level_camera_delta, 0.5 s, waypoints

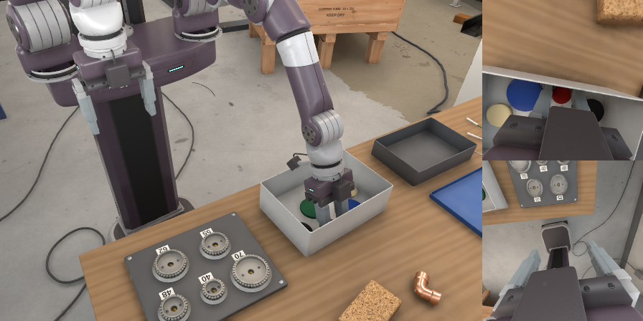R -212 373 563, 0 100 0, -83 0 -56, 94. L 200 639 536, 20 94 -29, -83 0 -56, 39. Camera 659, 0 65 76, 100 0 0

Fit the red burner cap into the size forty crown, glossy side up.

R500500500 L499487501500500500490
